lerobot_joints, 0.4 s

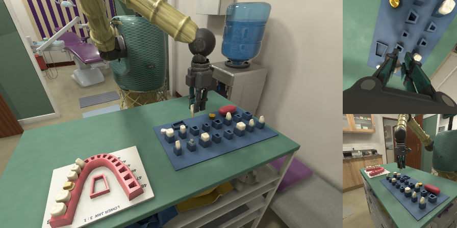R joints 134 12 39 93 -41 -59 134, 774 -13 150, 0 0 -100, 100 4 0, 17. Torso joints 603. Base. Camera 1250 -351 478, -76 36 -54, 44 90 -2
{"j1.pos": 133.6, "j2.pos": 11.6, "j3.pos": 38.6, "j4.pos": 93.1, "j5.pos": -41.0, "j6.pos": -58.9, "j7.pos": 134.1, "grip.pos": 15, "t1.pos": 603.1, "forward.pos": 0.0, "left.pos": 0.0, "turn_left.pos": 0.0}

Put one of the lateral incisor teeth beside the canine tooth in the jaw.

{"j1.pos": 135.4, "j2.pos": 20.5, "j3.pos": 35.8, "j4.pos": 96.9, "j5.pos": -45.6, "j6.pos": -60.0, "j7.pos": 123.9, "grip.pos": 8, "t1.pos": 603.2, "forward.pos": 0.1, "left.pos": 0.0, "turn_left.pos": 0.0}
